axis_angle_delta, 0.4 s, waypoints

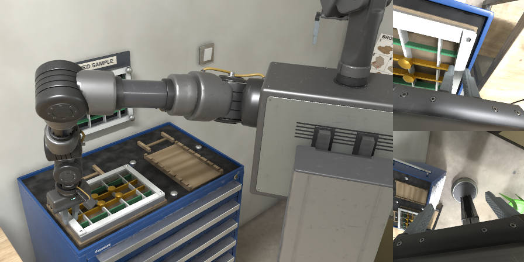R 488 12 497, 0 0 -100, 0 -100 0, 110. L -15 690 43, 11 18 -98, -83 55 0, 19. Base. Camera -797 114 850, 85 22 -49, 26 -96 3

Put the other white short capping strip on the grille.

right position: 0.0 0.0 0.0
left position: -0.1 -0.1 -0.2; rotation: 0.83 -0.56 -0.09 0.1; gripper: 0.0
base: 0.0 0.0 0.0
